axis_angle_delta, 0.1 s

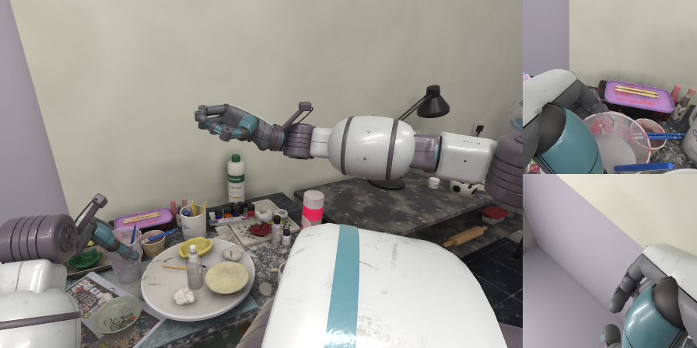R 496 507 405, -93 35 4, 35 90 27, 7, tips 24 38 133, 26 78 136, 9 54 93. L 415 710 105, 58 -26 -77, -41 -91 0, 72, tips 21 -8 153, 30 -101 155, 6 -100 155. Camera -33 212 551, 88 28 -39, 31 -95 2

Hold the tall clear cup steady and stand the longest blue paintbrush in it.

right position: 0.0 0.0 0.0; gripper: 0.7; thumb: 0.0 0.0 0.0; index: 0.0 -0.1 0.0; middle: 0.0 0.0 -0.1
left position: -0.1 0.0 -0.2; gripper: 5.7; thumb: 0.1 -0.9 0.0; index: 0.0 0.5 -0.1; middle: 0.0 0.3 -0.1
